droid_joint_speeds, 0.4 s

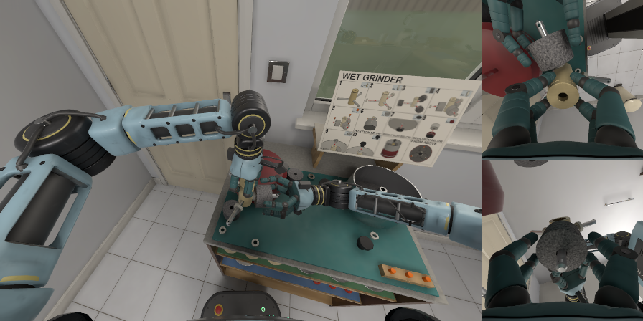R joints 67 67 -103 109 7 49 -30, 387 -78 1018, 0 100 0, -99 0 17, 72, tips 19 -44 131, 19 45 131, -19 44 131, -19 -44 131. L joints 96 15 -85 102 -83 95 -117, 388 -20 1068, 0 0 -100, -92 40 0, 18, tips 19 18 130, 19 -17 130, -19 -16 130, -19 16 130. Torso joints 743. Base. Camera 135 -3 1443, 68 -1 -73, -1 -100 0

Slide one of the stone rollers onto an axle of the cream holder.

[0.03, 0.27, -0.01, -0.13, -0.11, 0.37, 0.10, 0.35, 0.000, 0.000, 0.000, 0.000, 0.000, 0.000, 0.000, 0.000, 0.000, 0.000, 0.000, 0.000, 0.00, 0.00, 0.00, 0.00, 0.00, 0.00, 0.00, 0.97, 0.000, 0.000, 0.000, 0.000, 0.000, 0.000, 0.000, 0.000, 0.000, 0.000, 0.000, 0.000, 0.000, 0.000, 0.000, 0.000]
